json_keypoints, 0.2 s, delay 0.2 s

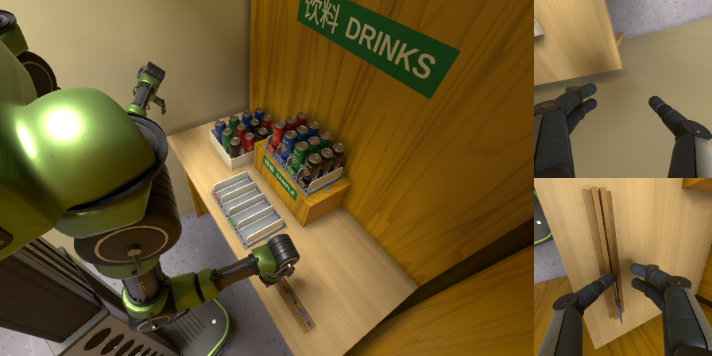R 356 -347 105, 40 -11 -91, 87 -25 42, 22, tips 0 -20 145, 12 19 146, -12 19 147. L 515 601 212, 19 18 -97, -82 58 -5, 72, tips 0 45 146, 12 -44 146, -12 -44 147. Base. Camera 45 -471 1010, 52 38 -77, 65 -76 6
{"right": {"points": [307.5, -334.5, 214.3, 337.5, -342.0, 96.5, 373.9, -352.5, 113.8], "thumb": [0.0, -20.2, 145.0], "index": [11.5, 18.5, 146.4], "middle": [-11.5, 18.7, 146.6]}, "left": {"points": [492.7, 579.9, 327.6, 477.5, 627.9, 209.3, 553.0, 574.8, 214.1], "thumb": [0.0, 45.4, 145.7], "index": [11.5, -44.2, 146.4], "middle": [-11.5, -44.2, 146.6]}, "base": [0.0, 0.0, 0.000]}

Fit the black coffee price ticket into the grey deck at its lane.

{"right": {"points": [300.2, -398.4, 187.9, 325.1, -405.1, 68.8, 361.9, -415.9, 84.4], "index": [11.5, 18.6, 146.4], "middle": [-11.5, 18.4, 146.6]}, "left": {"points": [492.8, 579.5, 327.7, 477.5, 627.8, 209.5, 553.1, 574.5, 214.2], "thumb": [0.0, 45.2, 145.5], "index": [11.5, -44.2, 146.3], "middle": [-11.5, -44.1, 146.3]}, "base": [-0.2, 0.0, 0.000]}
